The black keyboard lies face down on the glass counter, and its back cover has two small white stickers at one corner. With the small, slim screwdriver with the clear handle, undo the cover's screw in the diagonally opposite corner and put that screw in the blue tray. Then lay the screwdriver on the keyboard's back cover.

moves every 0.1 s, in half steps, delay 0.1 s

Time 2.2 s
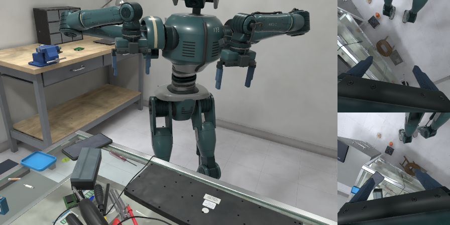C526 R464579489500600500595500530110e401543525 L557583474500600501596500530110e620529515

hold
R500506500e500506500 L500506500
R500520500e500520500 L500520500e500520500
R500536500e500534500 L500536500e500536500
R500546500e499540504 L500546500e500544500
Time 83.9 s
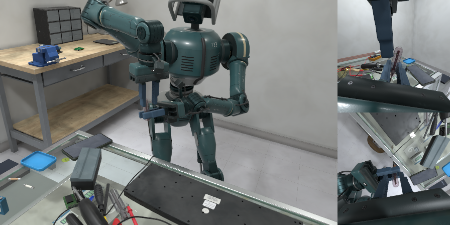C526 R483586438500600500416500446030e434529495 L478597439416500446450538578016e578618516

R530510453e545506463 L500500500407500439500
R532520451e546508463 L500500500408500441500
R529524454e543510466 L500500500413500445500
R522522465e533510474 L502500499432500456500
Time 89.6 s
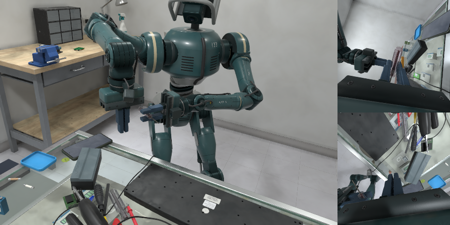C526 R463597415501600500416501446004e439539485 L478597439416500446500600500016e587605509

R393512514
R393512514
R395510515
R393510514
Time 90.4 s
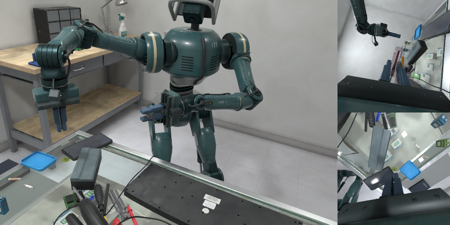C526 R418602422500600500416500446004e420547496 L478597439416500446500600500016e587605509

R424554507499500503500 L500500500
R446560502497500503500
R462556500e491530499
R472544499496500501500
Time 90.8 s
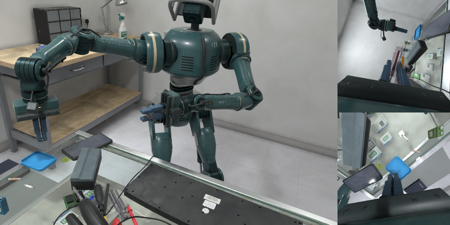C526 R403613423499600499416498446004e417553497 L478597439416500446500600500016e587605509

R481532500
R489520499
R496510499
hold
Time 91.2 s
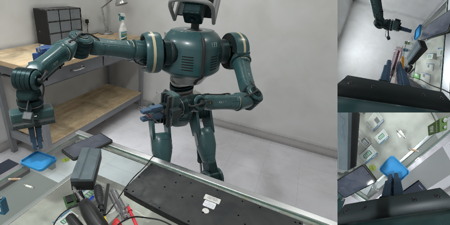C526 R399620423498600497416497446004e416556497 L478597439416500446500600500016e587605509

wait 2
R500500500
R500502500
R500508500
R499518503
R499530503
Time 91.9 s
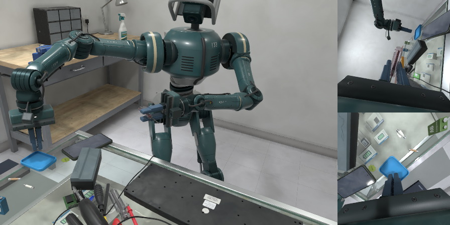C526 R399620422498600497416497446004e416557497 L478597439416500446500600500016e587605509

R499540503
R498538501
R499530503e502502495
R500522500
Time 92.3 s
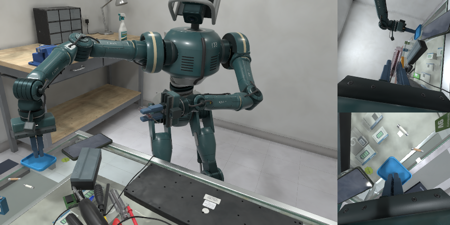C526 R399629423498600497416497446004e416559496 L478597439416500446500600500016e587605509

R502514499
R500508500
R500502500500500500509
hold
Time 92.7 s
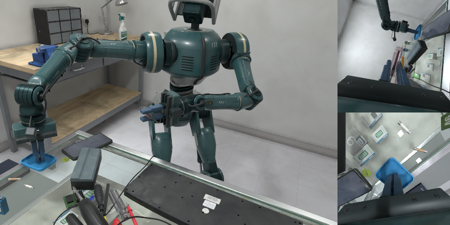C526 R399631423498600497416497446004e417559496 L478597439416500446500600500016e587605509

hold
hold
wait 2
R500488500
R500474500
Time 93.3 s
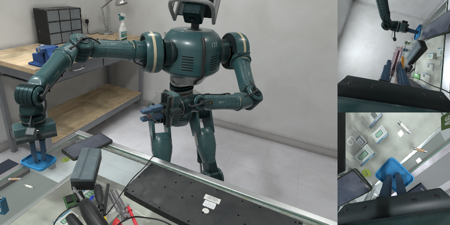C526 R399631423498600497416497445013e417559496 L478597439416500446500600500016e587605509

R507454502
R516436505502500499500
R530418509504500499500
R544410512504500499523
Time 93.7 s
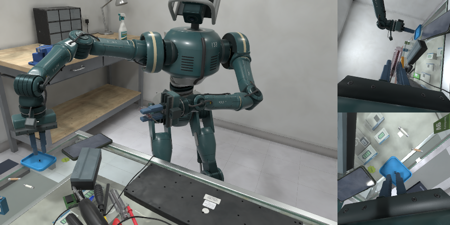C526 R401622423499600497416497445013e416556497 L478597439416500446500600500016e587605509

R562412515504500499500
R575424516
R589442520
R598456521e500480513
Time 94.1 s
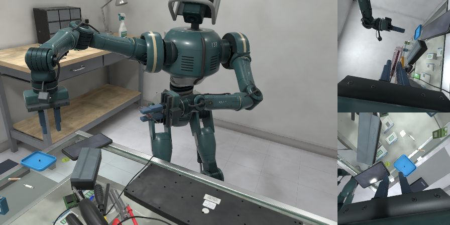C526 R413604426499600499416499446032e415548501 L478597439416500446500600500016e587605509

R603462522e506480504
R604464519e512476498
R606464520
R605466523
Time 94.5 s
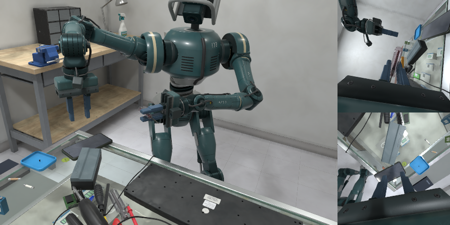C526 R434595431499600500416499446036e416543503 L478597439416500446500600500016e587605509

R605466521
R605468523501500497500
R602478531
R596490539e523476492
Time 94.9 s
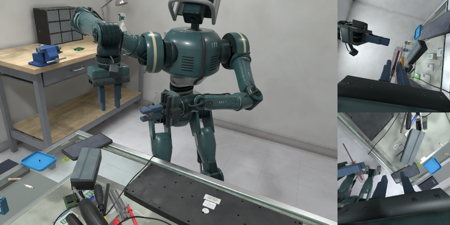C526 R459587436500600500416500446036e424533501 L478597439416500446500600500016e587605509

R582500541e517484494
R566506538e514486497
R546508529e510490499
R528504520e506494498
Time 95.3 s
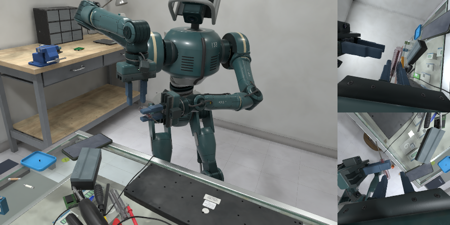C526 R474587444500600500416500446036e426531501 L478597439416500446500600500016e587605509

R514502510e502498499
Re502500499
R500502500
hold
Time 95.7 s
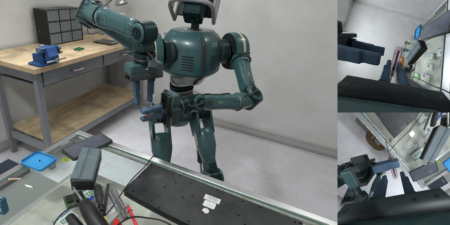C526 R478588446500600500416500446036e427530501 L478597439416500446500600500016e587605509

hold
R500502500
R500506500497500497500
R500512500492500494500
R500516500489500493500
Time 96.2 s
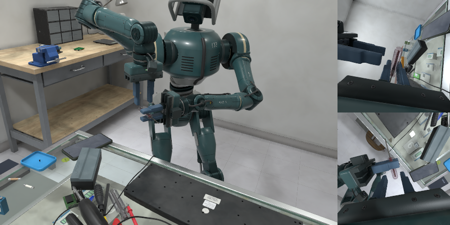C526 R478589446501600499416500446036e426530501 L478597439416500446500600500016e587605509

R500518500487500492500
R500522500484500491500
R500522500486500490500
R500516500489500491500
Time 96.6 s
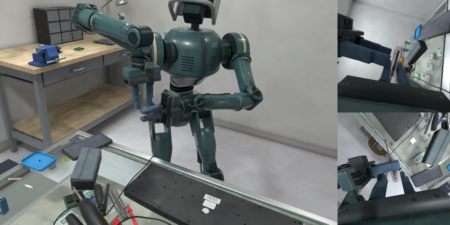C526 R478593446508599488416500446036e420536505 L478597439416500446500600500016e587605509

R500512500492500494500
R500508500495500498500
hold
hold
